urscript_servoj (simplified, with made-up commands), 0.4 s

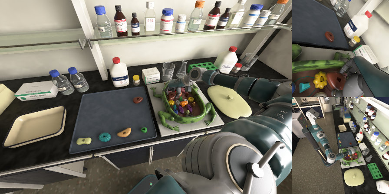R joints 104 104 -123 99 106 -40 -39, 391 -485 55, -1 -1 -100, 92 39 -1, 29, tips 15 16 124, 15 76 125, 6 45 65, -10 41 59, -22 41 53. Torso joints 684. Base. Head -38 49. Camera 112 -54 602, 51 -40 -76, -61 -79 0
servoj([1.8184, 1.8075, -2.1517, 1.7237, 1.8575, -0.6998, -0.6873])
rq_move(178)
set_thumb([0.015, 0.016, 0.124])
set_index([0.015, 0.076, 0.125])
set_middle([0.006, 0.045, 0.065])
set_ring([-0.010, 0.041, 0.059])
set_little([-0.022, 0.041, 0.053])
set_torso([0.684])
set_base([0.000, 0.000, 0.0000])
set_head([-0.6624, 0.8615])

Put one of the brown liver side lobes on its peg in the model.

servoj([1.8186, 1.8086, -2.1513, 1.7228, 1.8586, -0.6998, -0.6890])
rq_move(171)
set_thumb([0.015, 0.014, 0.125])
set_index([0.015, 0.077, 0.125])
set_little([-0.021, 0.040, 0.054])
set_base([0.000, 0.000, 0.0002])
set_head([-0.6595, 0.8615])
